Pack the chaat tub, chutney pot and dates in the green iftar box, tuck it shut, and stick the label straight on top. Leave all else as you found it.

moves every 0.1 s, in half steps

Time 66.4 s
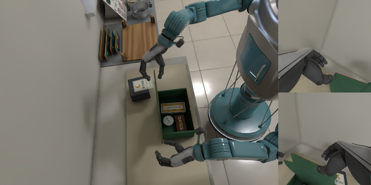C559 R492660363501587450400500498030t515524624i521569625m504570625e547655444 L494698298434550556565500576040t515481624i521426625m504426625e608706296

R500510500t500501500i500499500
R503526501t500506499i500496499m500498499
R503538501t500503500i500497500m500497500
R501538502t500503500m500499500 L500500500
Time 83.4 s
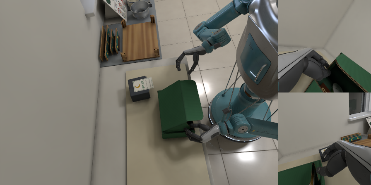C559 R529694391461559430411494545039t515520625i521574625m504574625e566712472 L525719325417527548550500586003t516464624i522445626m504447624e646728317

R489456436511472491500t501498500i500502500e453452451
R489466425511470491500t501495500i500504500m500505500e448436462 Lt501492498m500502499
R487480414511468491500t500498500e443422472
R486500408508468490500t500495500i500504500m500504500e457432472
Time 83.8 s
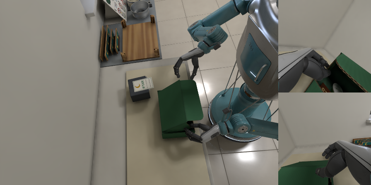C559 R527687376480567429403497524047t515516625i521578625m504579625e556699463 L525719325417527548550500586003t516464624i522445626m504447624e646728317

R484516409505470490500t500498500i500502500e478460464
R488526427505476492500t500494500i500504500m500504500
R493532455502484496500t500494500i500505500m500504500
R496526482t500495500
